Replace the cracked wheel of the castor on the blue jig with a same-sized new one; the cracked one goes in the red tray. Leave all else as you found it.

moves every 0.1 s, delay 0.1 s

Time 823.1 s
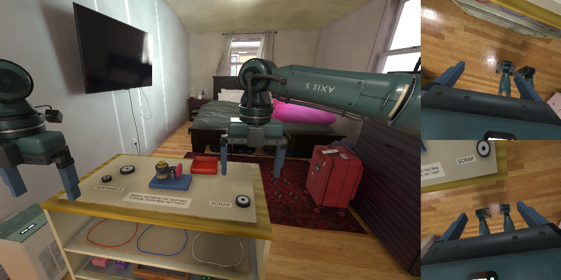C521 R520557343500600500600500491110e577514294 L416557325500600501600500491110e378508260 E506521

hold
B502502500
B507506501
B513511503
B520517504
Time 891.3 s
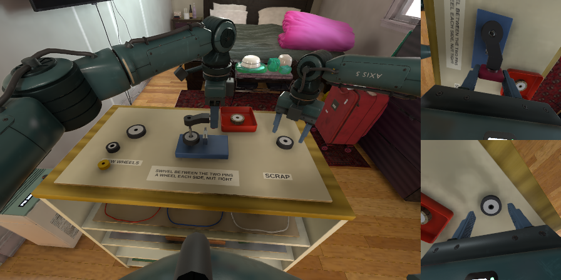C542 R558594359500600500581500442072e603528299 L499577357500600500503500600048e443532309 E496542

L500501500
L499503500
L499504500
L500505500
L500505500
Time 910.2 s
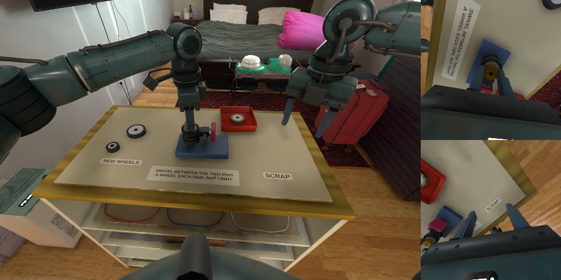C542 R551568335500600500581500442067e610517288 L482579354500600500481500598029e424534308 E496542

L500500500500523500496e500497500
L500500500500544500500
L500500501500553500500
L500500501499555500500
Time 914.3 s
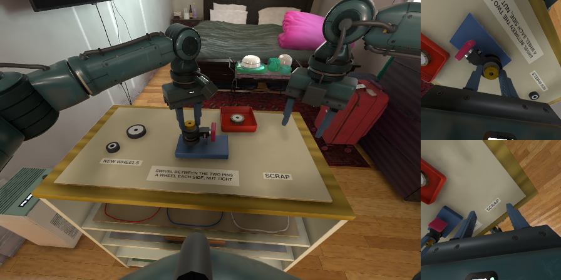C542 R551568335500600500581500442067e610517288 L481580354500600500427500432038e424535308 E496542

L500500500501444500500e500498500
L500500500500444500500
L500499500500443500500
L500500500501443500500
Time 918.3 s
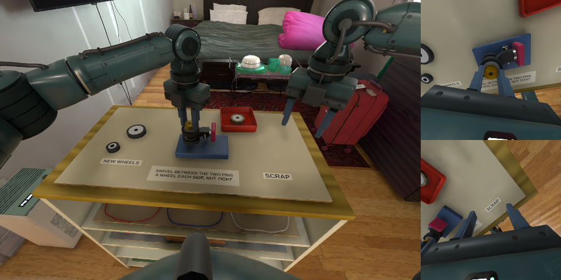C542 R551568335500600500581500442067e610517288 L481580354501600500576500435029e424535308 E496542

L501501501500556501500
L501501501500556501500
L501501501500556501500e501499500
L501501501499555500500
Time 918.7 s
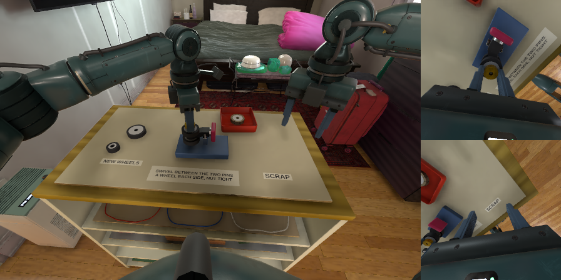C542 R551568335500600500581500442067e610517288 L481580354500600500503500400029e424536308 E496542

L501501500499555500500
L501501500499555500500
L501501500499556500500e502499501
L501501500499557501500
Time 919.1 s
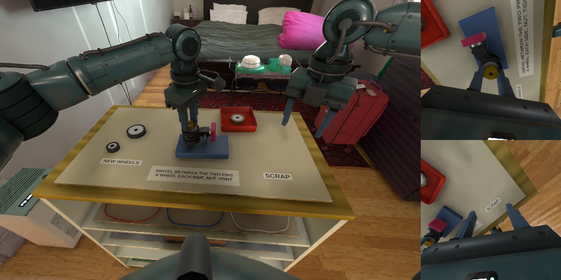C542 R551568335500600500581500442067e610517288 L481580354500600500429500429029e424536308 E496542

L500501500499555501500
L500501500499555501500
L500501500499556501500e501499500
L500501500499552501500
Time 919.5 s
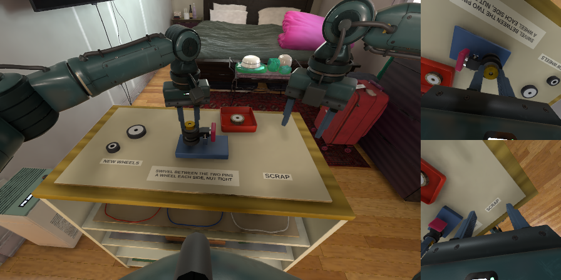C542 R551568335500600500581500442067e610517288 L481580354501600500400501503029e424536308 E496542

L500501500499538501500
L500501500500521501510
L500501500500509501509
hold
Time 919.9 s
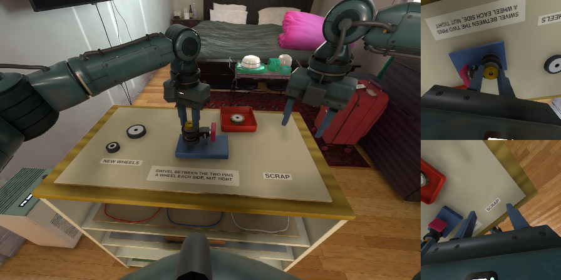C542 R551568335500600500581500442067e610517288 L481580354500600500413500549039e424536308 E496542

hold
hold
hold
L500500500500478500500
L500500500500456500500e499499499
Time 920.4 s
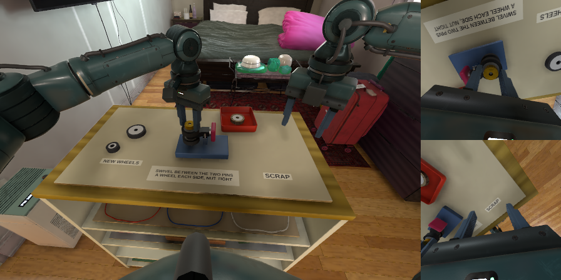C542 R551568335500600500581500442067e610517288 L481580354500600500408500539038e424536308 E496542

L500500500501447500500
L500499500501447500500
L500500500501447499500e499498500
L500500500501447499500
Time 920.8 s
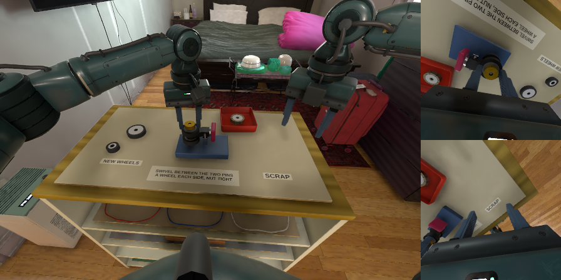C542 R551568335500600500581500442067e610517288 L481580354500600500407500463038e424536308 E496542

L500500500500446500500
L500500500500447500500
L500500500500446500500e501496500
L500500500501446500500
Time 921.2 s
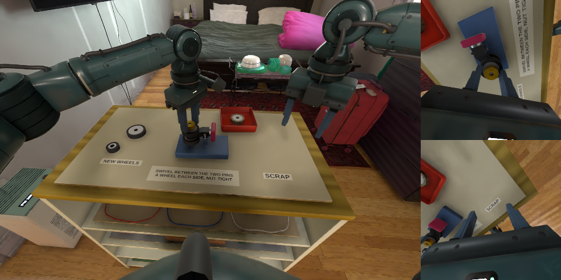C542 R551568335500600500581500442067e610517288 L481580354500600500462500408038e424535308 E496542

L500500500501447500500
L500500500501447499500
L500500500500447499500
L500500500500447500500e501498500
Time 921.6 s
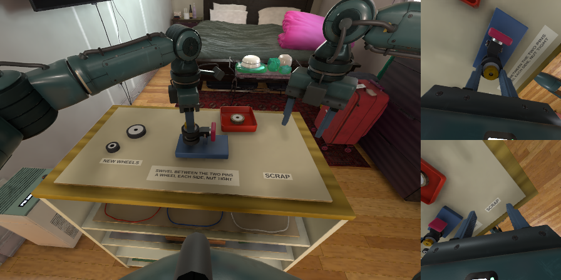C542 R551568335500600500581500442067e610517288 L481580354500600500539500408038e424536308 E496542

L500500500500447500500
L501499500501446500500
L500500500501446500500e500499500
L500500500501448500500
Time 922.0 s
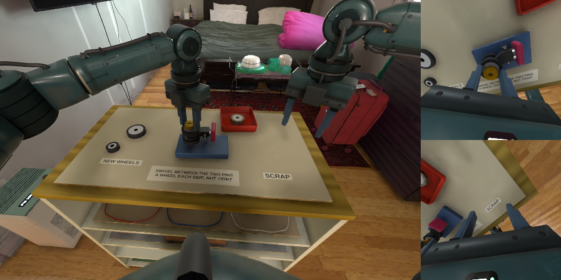C542 R551568335500600500581500442067e610517288 L481580354500600500593500463038e424535308 E496542

L500500500500448499500e500496500
L500501500500447499500
L500500500501446500500
L500499500501447500500
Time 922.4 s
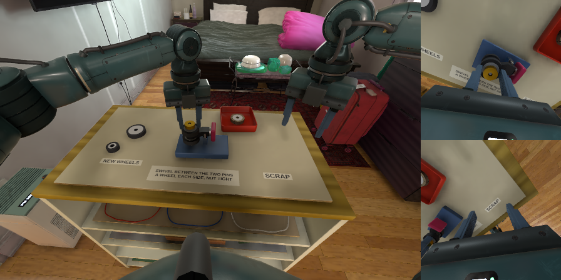C542 R551568335500600500581500442067e610517288 L481580354500600500592500539038e424534308 E496542

L501500500501446500500
L500500500500447499500e500497500
L500500500500447499500
L500499500501446500500
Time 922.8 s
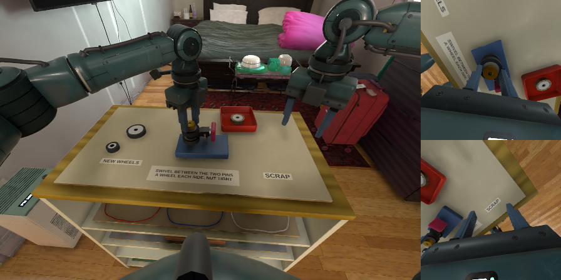C542 R551568335500600500581500442067e610517288 L481579355500600500537500593038e424534308 E496542

L500500499501447500500
L500500500501450500500
L500500500500469500500e499497499
L501500500500488500500
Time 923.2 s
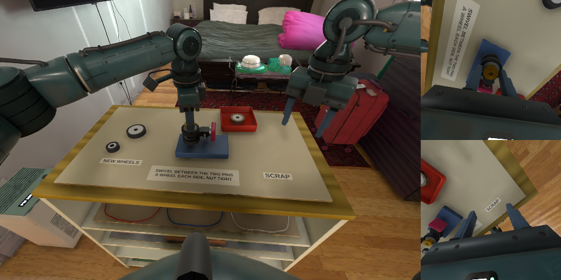C542 R551568335500600500581500442067e610517288 L482580354500600500472500596038e424534308 E496542

L500500500
L500501500500500500487
hold
L500500500
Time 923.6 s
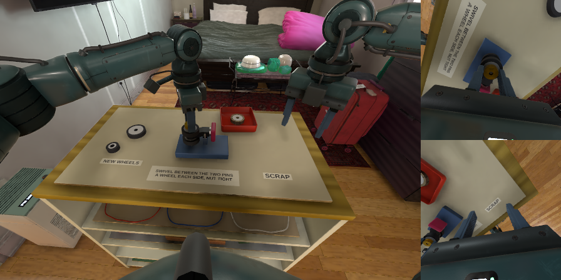C542 R551568335500600500581500442067e610517288 L482580354500600500471500596030e424533308 E496542

hold
L500500500500504500500
L500500500500522500494
L500500500499542500500
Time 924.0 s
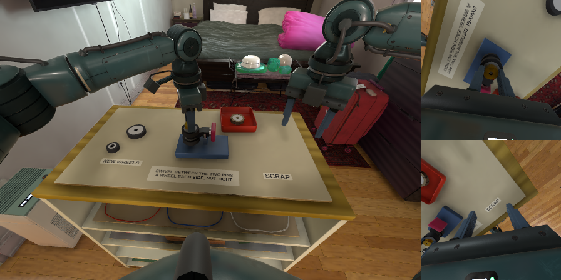C542 R551568335500600500581500442067e610517288 L482580354500600500484500599029e424534308 E496542

L500500500499552500500
L500500501499554500500e501499500
L499500501499553500500
L499500501499553501500
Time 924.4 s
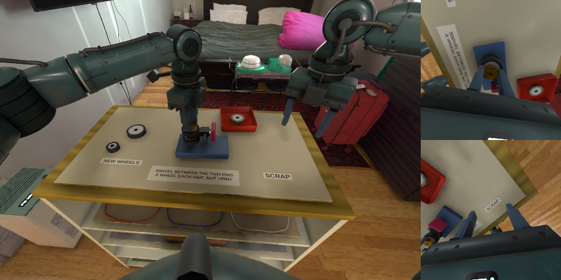C542 R551568335500600500581500442067e610517288 L482580354501600500558499582029e424534308 E496542

L500500501499553501500
L500500501499553501500
L500500502499554501500e502498500
L500500502500554501500
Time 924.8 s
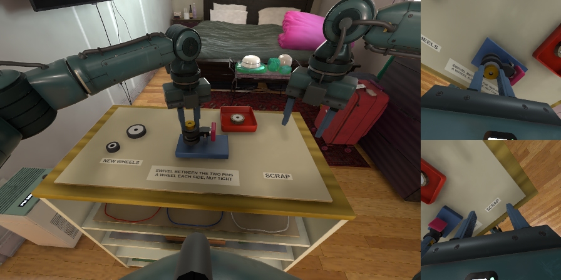C542 R551568335500600500581500442067e610517288 L481580354501600500599500517029e424535308 E496542

L500500502500554501500
L501500502500553501500
L501500502500553501500e502497500
L501500502500553500500
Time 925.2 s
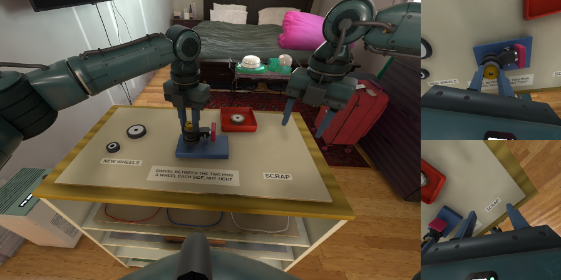C542 R551568335500600500581500442067e610517288 L481580354500600500581500442029e424535308 E496542

L501500502500554500500
L501500501500554500500
L502500501500554500500
L502500501500554500500e502499501
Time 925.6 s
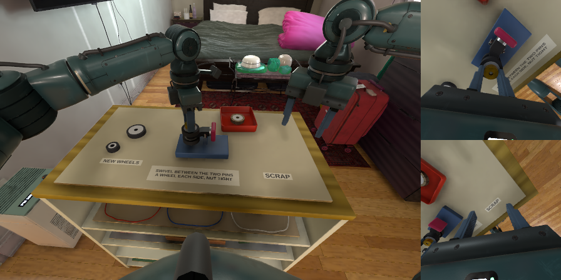C542 R551568335500600500581500442067e610517288 L481580354500600500516500401029e424536308 E496542

L502500501499554500500
L502500500499554500500
L501500500499554500500
L501500500499554501500e500498499
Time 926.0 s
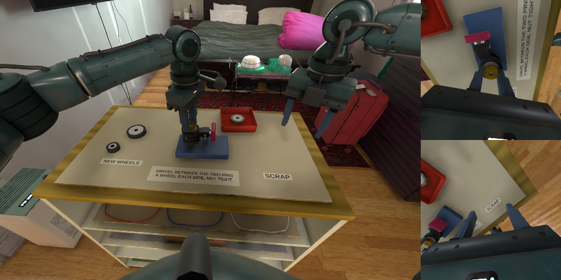C542 R551568335500600500581500442067e610517288 L481580354500600500441501419029e423536308 E496542

L501500500499554501500
L501500500499553501500
L501500499499554501500
L500500499499553501500
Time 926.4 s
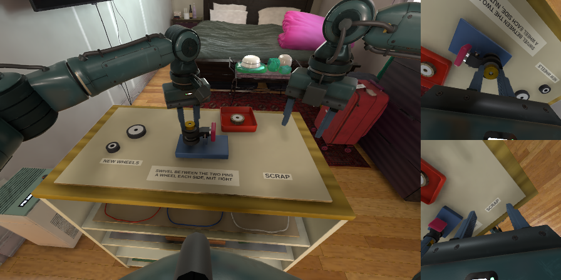C542 R551568335500600500581500442067e610517288 L481580355501600501401501485029e423536308 E496542

L500500499499544501500e501498500
L500500500500534501500
L500500500500519501500
hold
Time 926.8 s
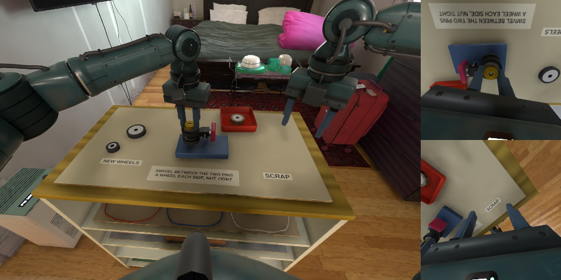C542 R551568335500600500581500442067e610517288 L481580354500600500405500532030e424536308 E496542

hold
L500500500500502500512
hold
hold
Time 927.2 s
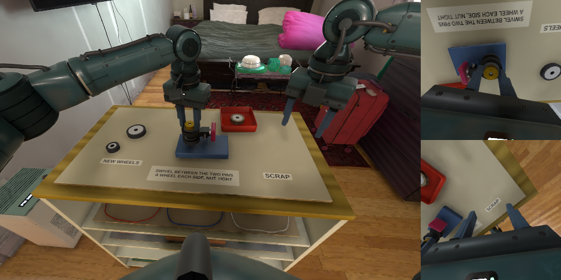C542 R551568335500600500581500442067e610517288 L481580354500600500406500534041e424536308 E496542

hold
L500499500
L500493500
L499485500500500500529
L496476499
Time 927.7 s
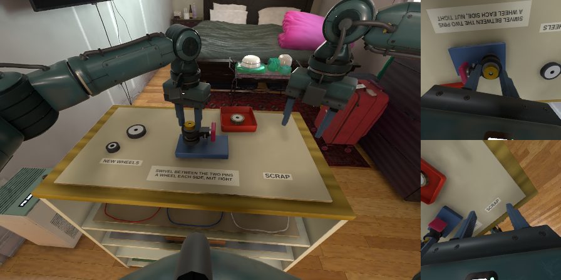C542 R551568335500600500581500442067e610517288 L481578354500600500406500535041e424535308 E496542

L491470498
L479469495
L468473491e474484491
R500500500 L463481490e469482488
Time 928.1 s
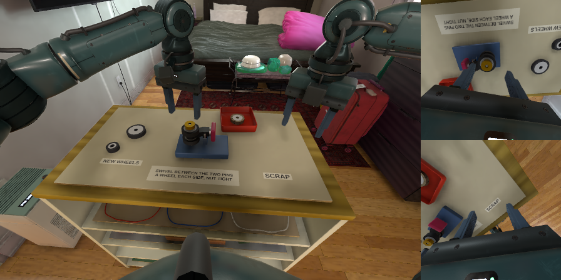C542 R551568335500600500581500442067e610517288 L475566353500600500406500535070e417528305 E496542

L465490491e469486486
L469496492
L475498493
L482499495
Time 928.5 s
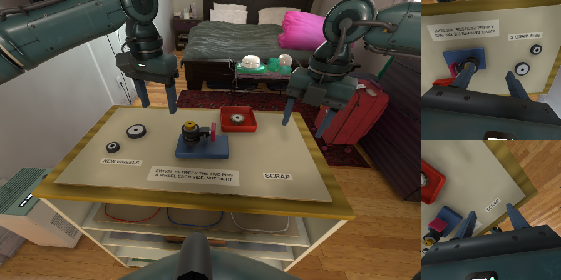C542 R551568335500600500581500442067e610517288 L461562349501600501406500535070e406525300 E496542

L489500497499499501500
L494500499
hold
hold
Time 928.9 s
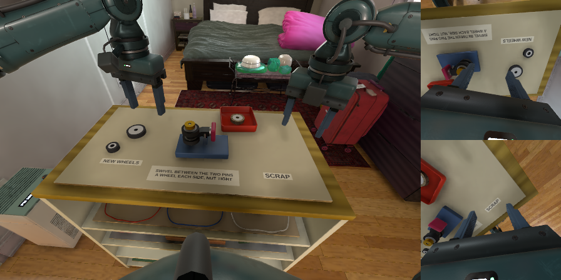C542 R551568335500600500581500442067e610517288 L457561348500600500406500534070e403526299 E496542

hold
hold
hold
hold
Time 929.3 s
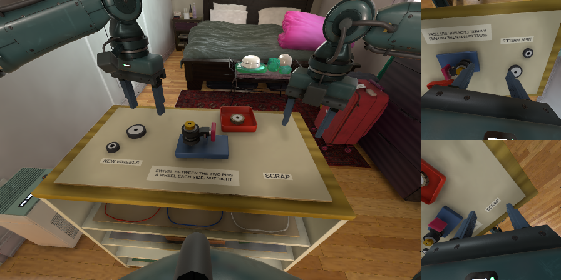C542 R551568335500600500581500442067e610517288 L457561348500600500406500534070e404526299 E496542

hold
hold
hold
hold
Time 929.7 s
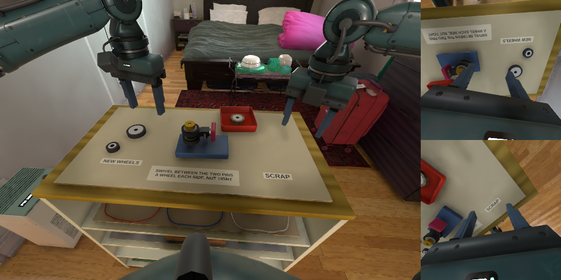C542 R551568335500600500581500442067e610517288 L457561348500600500406500534070e404526299 E496542

done
